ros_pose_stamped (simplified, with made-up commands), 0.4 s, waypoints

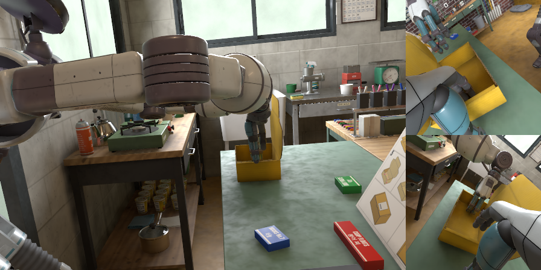R 764 -24 939, 3 2 -100, 41 91 3, 105, tips 22 -4 153, 30 119 154, 5 124 154. L 838 228 846, 1 5 -100, 25 97 5, 75, tips 21 -11 153, 30 -106 155, 6 -106 155. Base. Camera 388 -1119 1280, 17 96 -23, 98 -20 -9
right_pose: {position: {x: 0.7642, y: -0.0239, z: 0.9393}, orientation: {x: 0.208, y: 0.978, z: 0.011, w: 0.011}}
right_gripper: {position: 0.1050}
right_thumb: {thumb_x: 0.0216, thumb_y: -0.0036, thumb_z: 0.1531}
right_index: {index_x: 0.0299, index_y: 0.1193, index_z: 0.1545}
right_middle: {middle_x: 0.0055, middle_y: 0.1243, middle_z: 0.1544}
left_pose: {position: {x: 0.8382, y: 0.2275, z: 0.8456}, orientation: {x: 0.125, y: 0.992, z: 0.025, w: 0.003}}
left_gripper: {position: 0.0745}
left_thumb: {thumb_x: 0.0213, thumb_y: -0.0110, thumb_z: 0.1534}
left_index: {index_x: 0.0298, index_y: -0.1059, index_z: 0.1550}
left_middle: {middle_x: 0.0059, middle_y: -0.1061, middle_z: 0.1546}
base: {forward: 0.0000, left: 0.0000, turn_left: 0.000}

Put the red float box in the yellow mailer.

right_pose: {position: {x: 0.7347, y: -0.1152, z: 0.9817}, orientation: {x: 0.344, y: 0.937, z: 0.039, w: 0.047}}
right_gripper: {position: 0.0752}
right_thumb: {thumb_x: 0.0216, thumb_y: 0.0099, thumb_z: 0.1532}
right_index: {index_x: 0.0298, index_y: 0.1017, index_z: 0.1544}
right_middle: {middle_x: 0.0055, middle_y: 0.1067, middle_z: 0.1544}
left_pose: {position: {x: 0.8389, y: 0.2285, z: 0.8905}, orientation: {x: 0.123, y: 0.991, z: 0.042, w: 0.006}}
left_gripper: {position: 0.0741}
left_thumb: {thumb_x: 0.0215, thumb_y: -0.0105, thumb_z: 0.1534}
left_index: {index_x: 0.0292, index_y: -0.1045, index_z: 0.1542}
left_middle: {middle_x: 0.0058, middle_y: -0.1058, middle_z: 0.1551}
base: {forward: 0.0000, left: -0.0001, turn_left: 0.000}
